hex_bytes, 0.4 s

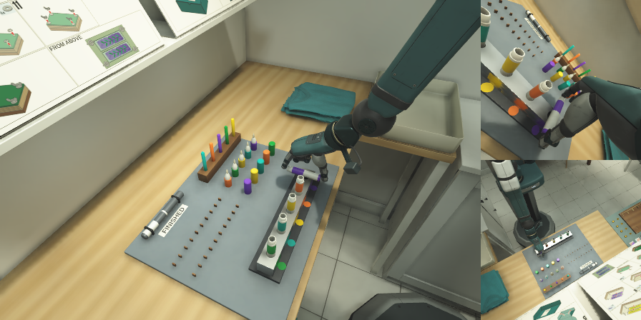R 145 515 503, 6 99 13, -90 -1 44, 64, tips 15 -7 124, 15 100 125, 6 45 63. Camera 1383, -3 68 73, 100 4 0

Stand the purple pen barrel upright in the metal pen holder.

7CD7FF6D88008008004258007E77F47FF8257F48007EF86D
